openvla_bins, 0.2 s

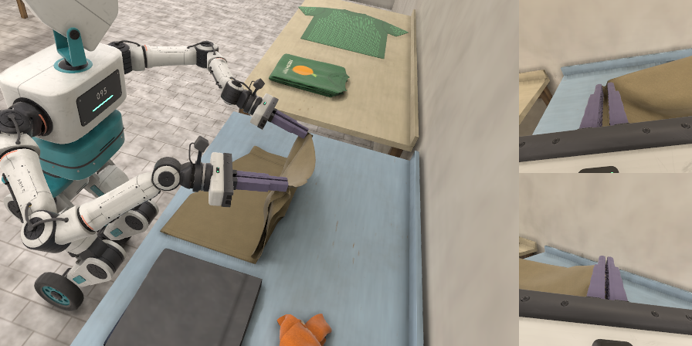R 52 26 883, 98 9 19, 8 67 -73, 3. L 140 -131 1230, 88 48 5, -29 61 -74, 10. Base. Camera 1668, 12 -74 -66

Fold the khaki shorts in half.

140 130 125 128 126 130 1 137 129 126 128 128 128 12 128 128 128
